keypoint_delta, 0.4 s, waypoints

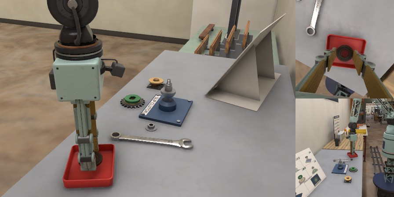R -129 406 511, 0 100 0, 8 0 -100, 56. Camera 457, 1 46 89, 100 -2 0

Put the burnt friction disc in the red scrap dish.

R499521501500501512502501486
